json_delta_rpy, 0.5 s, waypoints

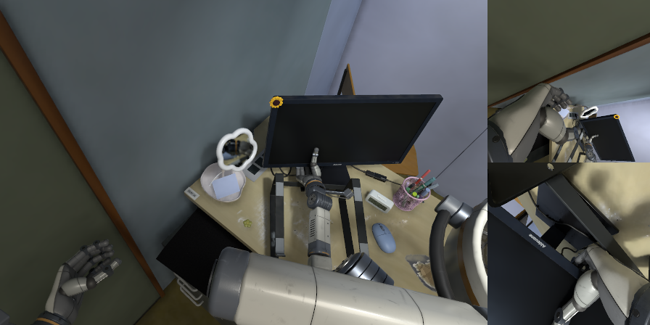R 417 -585 135, 74 -60 30, 19 -24 -95, 63, tips 17 -38 104, 20 35 105, 5 44 100, -11 42 101, -23 44 100. L 443 120 378, -5 -100 -1, -92 4 39, 47, tips 15 -16 124, 21 -77 125, 4 -78 125, -12 -78 122, -27 -81 110. Camera 117 101 1038, 39 -43 -81, -68 -73 6

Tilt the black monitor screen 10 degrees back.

{"right": {"position": {"x": -4.3, "y": 7.1, "z": 3.8}, "rotation": {"roll": 6.1, "pitch": 6.1, "yaw": 1.4}, "grip": 0.50, "thumb": {"thumb_x": -2.4, "thumb_y": 3.0, "thumb_z": 3.3}, "index": {"index_x": -0.8, "index_y": -7.7, "index_z": -7.9}, "middle": {"middle_x": -0.7, "middle_y": -6.3, "middle_z": -9.0}, "ring": {"ring_x": 0.4, "ring_y": -2.4, "ring_z": -2.7}, "little": {"little_x": 3.2, "little_y": -6.4, "little_z": -4.2}}, "left": {"position": {"x": -0.4, "y": 1.3, "z": -0.1}, "rotation": {"roll": -0.1, "pitch": 0.0, "yaw": 0.0}, "grip": 0.48, "thumb": {"thumb_x": 0.0, "thumb_y": 0.6, "thumb_z": 0.1}, "index": {"index_x": 0.0, "index_y": 0.3, "index_z": -0.1}, "middle": {"middle_x": 0.0, "middle_y": -0.1, "middle_z": 0.0}, "ring": {"ring_x": 0.0, "ring_y": -0.1, "ring_z": 0.0}, "little": {"little_x": -0.1, "little_y": -0.1, "little_z": 0.0}}}
